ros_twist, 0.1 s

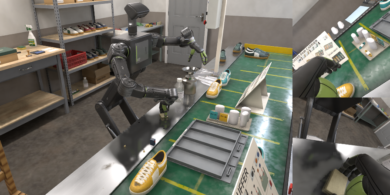R 362 -136 28, 1 1 -100, -77 64 0, 50, tips 16 16 124, 21 80 126, 4 80 126, -13 74 121, -27 76 109. L 427 232 315, 0 0 -100, -100 0 0, 96, tips 15 12 123, 21 -106 124, 4 -106 125, -13 -107 122, -28 -104 102. Base. Camera 1044 -1395 837, -49 76 -43, 84 54 -1

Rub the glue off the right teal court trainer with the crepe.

right_twist: {linear: {x: 0.001, y: -0.002, z: 0.111}, angular: {x: 0.00, y: 0.00, z: 0.00}}
right_gripper: {position: 0.035}
right_thumb: {thumb_x: 0.000, thumb_y: 0.000, thumb_z: 0.000}
right_index: {index_x: 0.001, index_y: -0.019, index_z: 0.001}
right_middle: {middle_x: 0.000, middle_y: 0.000, middle_z: 0.000}
right_ring: {ring_x: 0.000, ring_y: 0.000, ring_z: 0.000}
right_little: {little_x: 0.000, little_y: 0.000, little_z: 0.000}
left_twist: {linear: {x: 0.069, y: 0.088, z: -0.050}, angular: {x: 0.18, y: -0.04, z: -0.09}}
left_gripper: {position: 0.096}
left_thumb: {thumb_x: 0.000, thumb_y: 0.000, thumb_z: 0.000}
left_index: {index_x: 0.000, index_y: 0.000, index_z: 0.000}
left_middle: {middle_x: 0.000, middle_y: 0.000, middle_z: 0.000}
left_ring: {ring_x: 0.000, ring_y: 0.000, ring_z: 0.000}
left_little: {little_x: 0.000, little_y: 0.000, little_z: 0.000}
cmd_vel: {linear: {x: 0.000, y: 0.000}, angular: {z: 0.00}}
